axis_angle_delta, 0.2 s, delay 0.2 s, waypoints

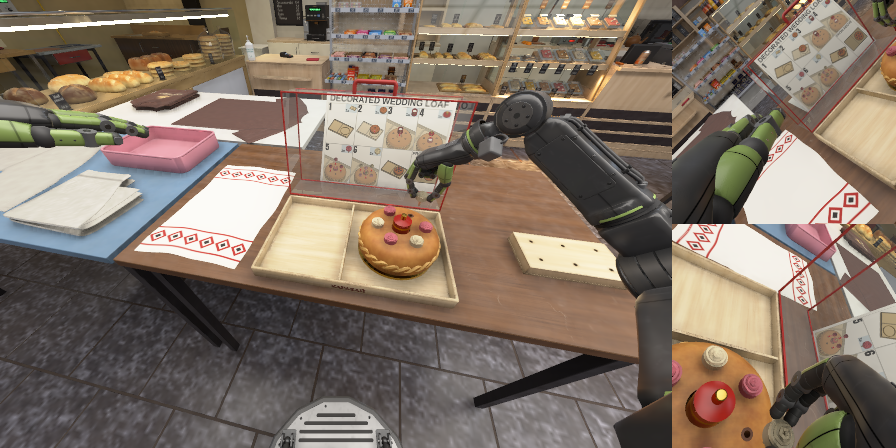R 531 -205 158, -1 0 -100, 59 81 0, 23, tips 15 28 124, 23 65 125, 6 67 125, -10 41 60, -21 40 55. L 359 340 303, 16 -9 -98, -86 48 -18, 29, tips 55 -104 74, 27 -144 96, 4 -153 102, -18 -145 97, -40 -125 83. Base. Camera 103 1 478, 71 0 -70, 0 -100 0

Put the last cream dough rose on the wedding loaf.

right position: 0.6 1.3 -1.6; rotation: -0.39 -0.35 0.85 0.3; gripper: 0.8; thumb: 0.0 0.3 -0.1; index: 0.0 -0.1 0.0; middle: 0.0 -0.3 -0.2; ring: 0.0 0.0 -0.1; little: 0.0 0.0 0.0
left position: 0.0 0.0 0.0; gripper: 2.9; thumb: 0.0 0.0 0.1; index: 0.0 0.0 0.0; middle: 0.0 0.0 0.0; ring: 0.0 0.0 0.0; little: 0.0 0.0 0.0
base: 0.0 0.0 0.0
